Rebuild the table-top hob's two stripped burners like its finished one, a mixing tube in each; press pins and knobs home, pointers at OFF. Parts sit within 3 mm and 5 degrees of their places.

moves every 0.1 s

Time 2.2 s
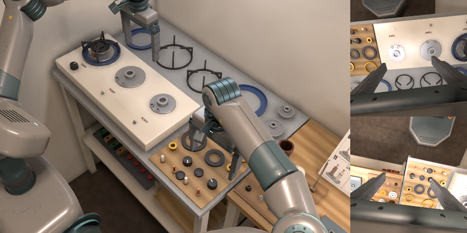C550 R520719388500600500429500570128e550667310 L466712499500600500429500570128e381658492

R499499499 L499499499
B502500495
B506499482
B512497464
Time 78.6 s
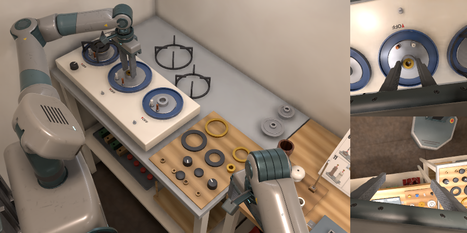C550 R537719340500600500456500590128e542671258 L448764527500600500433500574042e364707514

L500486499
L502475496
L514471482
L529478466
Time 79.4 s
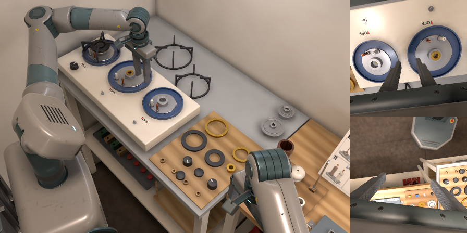C550 R537719340500600500456500590128e542671258 L465757508499600501433499574042e381695518

L554507437
L554507437
L554507436499500499500
L554508436e578481490
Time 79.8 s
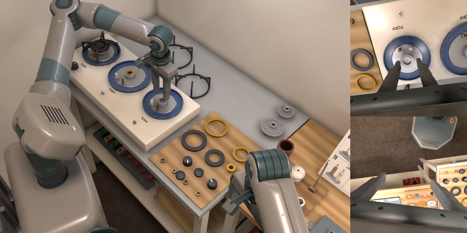C550 R537719340500600500456500590128e541670258 L484759487499600501433499574045e406686518

L555508436e580483485
L555508437e581485479
L555507437e580488474
L555507437e579492469
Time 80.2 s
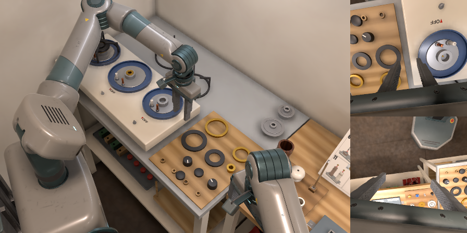C550 R537719340500600500456500590128e541670258 L503762466499600501433499574045e433680511

L555507437e577496465
L555507437e574499461
L555508438e571501456
L555507438e568504452
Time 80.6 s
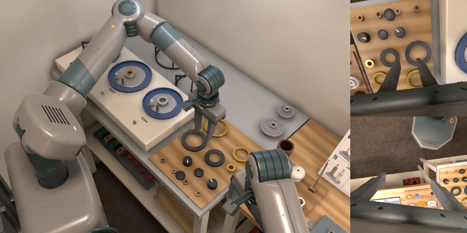C550 R537719340500600500456500590128e541670257 L521765444499600500433499574045e459678498

L554507439e563507450
L550508442e557508449
L540511454
L528514468
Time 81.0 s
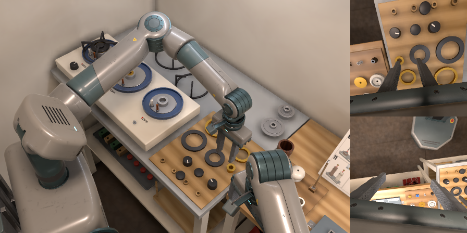C550 R538719340500600500456500590128e541670257 L539768424499600500433499574045e479680481

L515511484
hold
hold
hold
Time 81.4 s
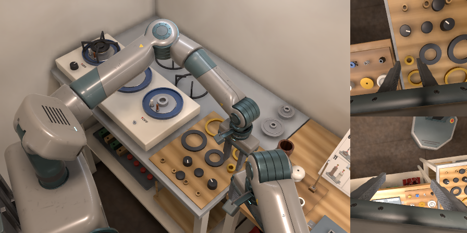C550 R537719340500600500456500590128e541670258 L543771420499600500433499574045e483682477

hold
hold
hold
hold
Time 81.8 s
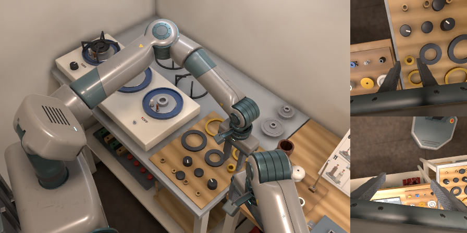C550 R537719340500600500456500590128e541670257 L543771420500600500433500574045e483682477

L497499502
hold
hold
hold
hold
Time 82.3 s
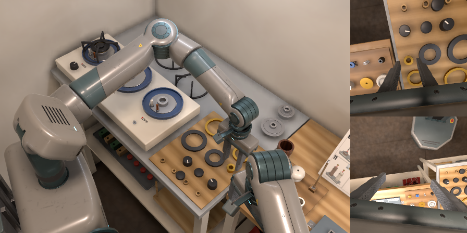C550 R537719340500600500456500590128e541670257 L543771421500600500433500574045e483682478

L499507500
L499514501
L499519501
L499517501
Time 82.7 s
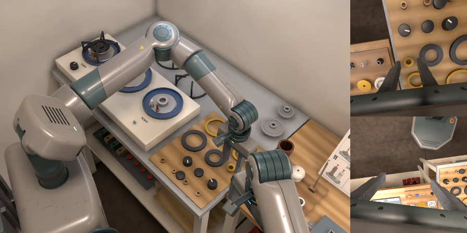C550 R537719340500600500456500590128e541670257 L543776421500600500433500574045e484685478

L498512500
hold
hold
hold
L499499501500500500460
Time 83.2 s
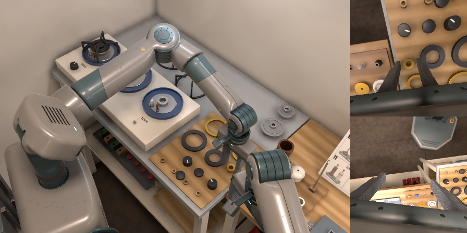C550 R537719340500600500456500590128e541670257 L542778420500600500433500574045e484687478

L499499501500500500460
L499499501500500500460
L499499500500500499490
L499499500500500499490
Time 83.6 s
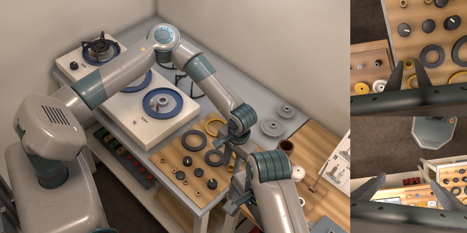C550 R537719340500600500456500590128e541670257 L543778421500600500433500574031e484687478

L499499500500500500490
hold
hold
hold
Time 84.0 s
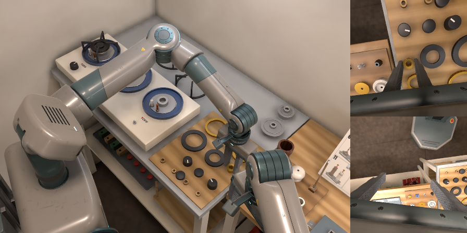C550 R537719340500600500456500590128e541670257 L543778420499600500433500574031e484687478

hold
hold
L495488505
L489477512
L474472529e471482527
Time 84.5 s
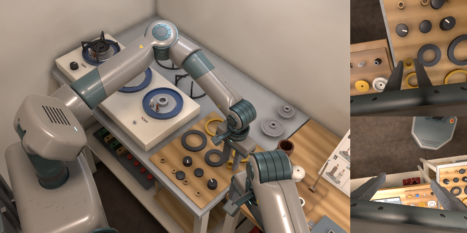C550 R538719340500600500456500590128e541670257 L541774423500600500433500574031e483685479

L459475545e457484540
L448478557e444486549
L444480562e437491550
L443481562e432492547
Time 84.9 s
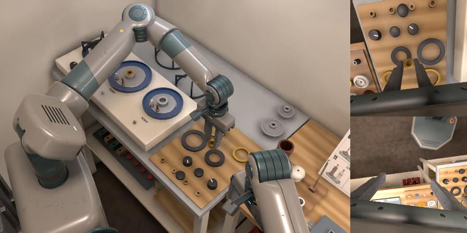C550 R537719340500600500456500590128e541670257 L524766442501600500433501574031e465679495

L443481562
L443481562
L443480562e423503535
L443481563e422506530
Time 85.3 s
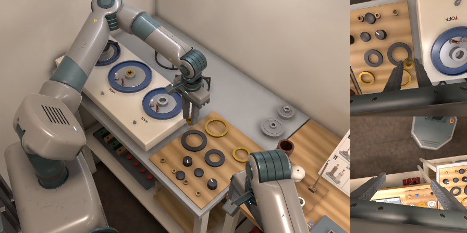C550 R537719340500600500456500590128e541670257 L505760463501600500433501574031e439679509

L443481563e420508525
L444482562e424512519
L447485558e428515514
L459498545e447516509
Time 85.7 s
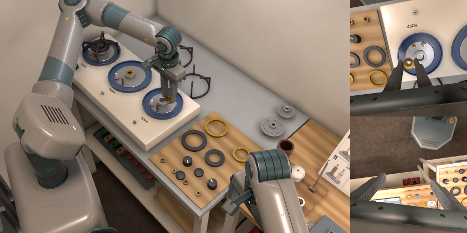C550 R537719340500600500456500590128e541670257 L487754484501600499433501574031e411682517

L473511529
L487513515
L495508505
hold
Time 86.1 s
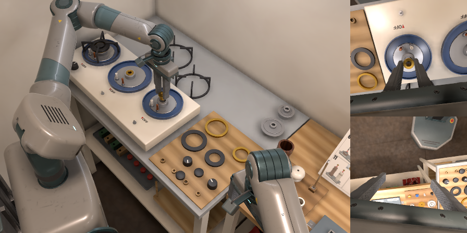C550 R537719340500600500456500590128e541670257 L482758490500600500433500574031e403687518

hold
hold
hold
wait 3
L500499498
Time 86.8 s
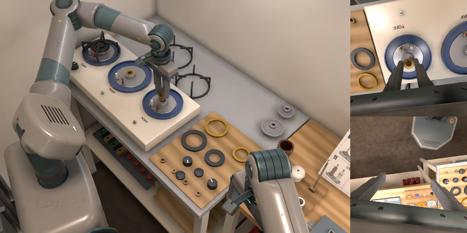C550 R537719340500600500456500590128e541670257 L482758489500600500433500574031e403687518

hold
hold
hold
hold
L499501499
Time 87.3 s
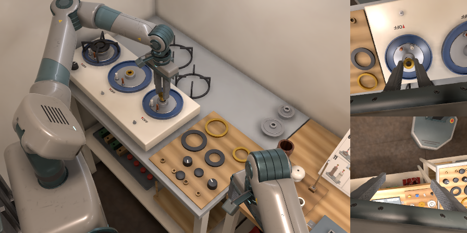C550 R537719340500600500456500590128e541670257 L482758489500600500433500574031e403687518

L499503499
L499505499
L499505499
L499504499
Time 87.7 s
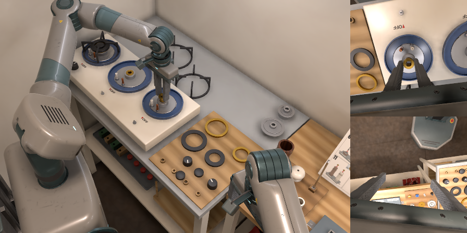C550 R537719340500600500456500590128e541670257 L482760489499600500433500574031e403687518

L499503499
L499502499
L499503499
hold
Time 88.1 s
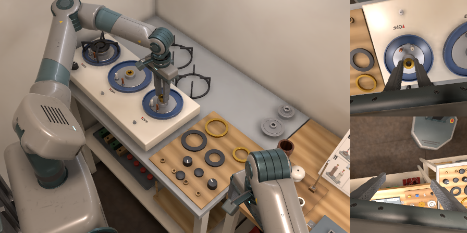C550 R537719340500600500456500590128e541670257 L482761489500600500433500574031e403688519

hold
hold
L499508500
L499514499
L499520499
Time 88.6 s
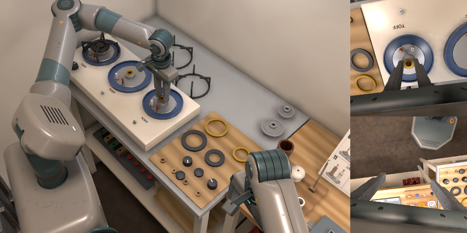C550 R537719340500600500456500590128e541670257 L482763489500600500433500574031e403688519

L499521499
L499518499
L499512499
L499505499
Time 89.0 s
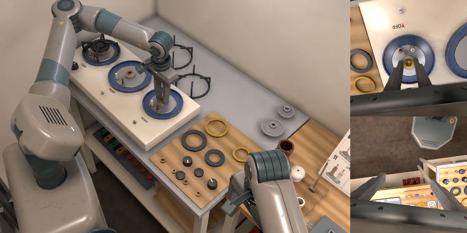C550 R537719340500600500456500590128e541670258 L482765489500600500433500574031e403690519

L499499499
L499497499
hold
hold
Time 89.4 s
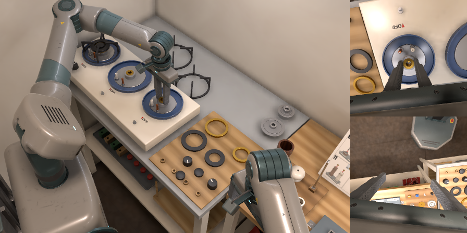C550 R537719340500600500456500590128e541670258 L482765489500600500433500574031e403690519

hold
hold
hold
L499497499500500500512
hold
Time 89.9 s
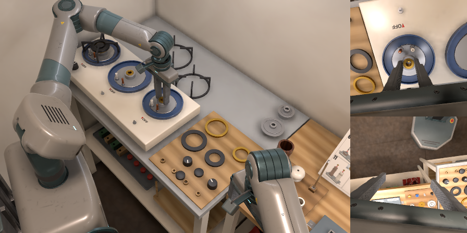C550 R537719340500600500456500590128e541670257 L482764489500600500433500574043e403690519

hold
hold
hold
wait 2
L502488499e502492499
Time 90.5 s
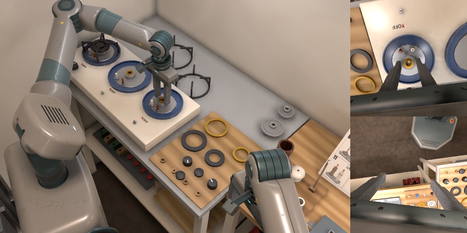C550 R537719340500600500456500590128e541670257 L482764489500600500433500574043e403690519

L508479497500500499500e508486497
L530481493501500498500
L553493488502500498500
L571503484503500498500
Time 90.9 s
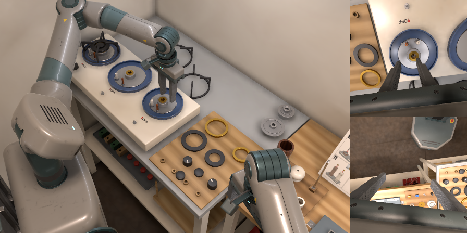C550 R537719340500600500456500590128e541670257 L491759487501600501433500574043e411685517

L580508482503500497540e580490482
L582509481503500497540e578493478
L582509481503500496540e578497473
L581509481503500496522e575503470
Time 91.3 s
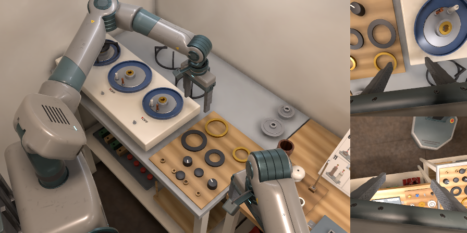C550 R537719340500600500456500590128e541670258 L518762481503600504433499574091e438682510

L582509482503500495500e572505466
L582510482503500495500
L582510482503500496500
L582509482503500496500
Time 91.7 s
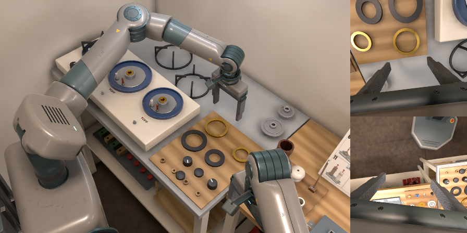C550 R537719340500600500456500590128e541670257 L547766475507600507433499574104e462684498

L582509483503500496500
L581509483503500495500
L577509484503500495500
L564507487503500496500
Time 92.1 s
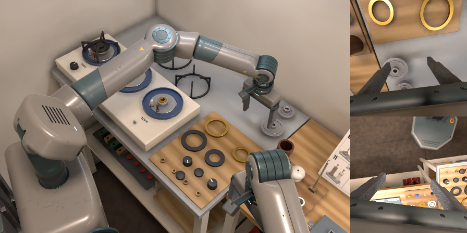C550 R537719340500600500456500590128e541670257 L575769469510599509433500574104e485691479

L548505490
L528502495502500497500
hold
hold
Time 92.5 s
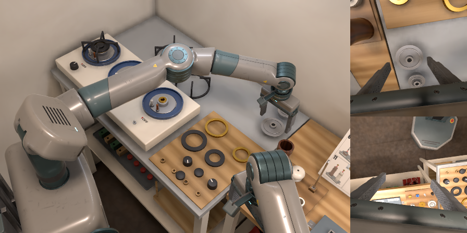C550 R538719340500600500456500590128e541670257 L588771466512599511433500574104e494696466

hold
hold
hold
hold
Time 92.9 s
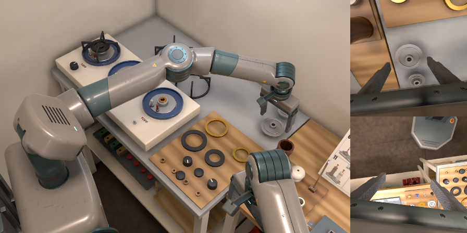C550 R537719340500600500456500590128e541670257 L588771466513598512433500574104e494696466

hold
L497499501
L497499502
hold
